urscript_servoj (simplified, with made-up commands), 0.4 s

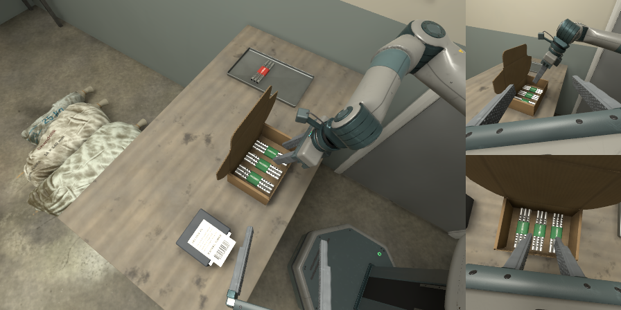R joints 95 24 -87 112 -108 92 87, 631 -47 1005, 40 0 -91, 0 -100 1, 50. L joints 35 52 -5 123 -69 65 -9, 532 200 1149, 29 -93 -25, -91 -35 24, 128. Torso joints 672. Base. Camera 603 287 1607, 22 -37 -90, -84 -55 2
right: servoj([1.6602, 0.4248, -1.5232, 1.9494, -1.8854, 1.5978, 1.5108])
right: rq_move(156)
left: servoj([0.6090, 0.9065, -0.0943, 2.1548, -1.2090, 1.1382, -0.1559])
left: rq_move(0)
set_torso([0.672])
set_base([0.000, 0.000, 0.0000])

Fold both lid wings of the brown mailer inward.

right: servoj([1.6589, 0.4233, -1.5238, 1.9437, -1.8863, 1.5957, 1.5069])
left: servoj([0.6091, 0.9050, -0.0953, 2.1495, -1.2088, 1.1396, -0.1602])
set_base([-0.006, -0.011, 0.0014])
